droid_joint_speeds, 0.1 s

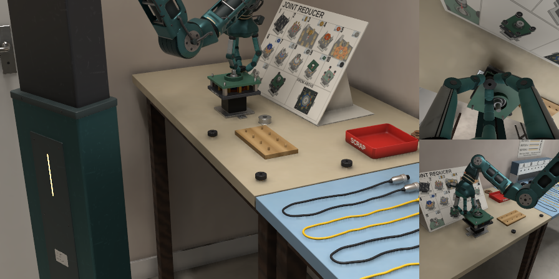R joints 7 21 96 36 -97 124, 519 14 967, 0 0 -100, -50 -87 0, 20, tips 0 -17 152, 16 9 152, -16 9 152. Torso joints 779. Base. Camera -900 -1110 1477, 69 61 -38, 65 -76 -3

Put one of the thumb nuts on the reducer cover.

[-0.18, -0.22, 0.34, -0.81, 0.61, 1.36, 0.97, 0.000, 0.000, 0.000, 0.000, 0.000, 0.000, 0.000, 0.000, 0.000, 0.000, 0.000, 0.000, 0.00]
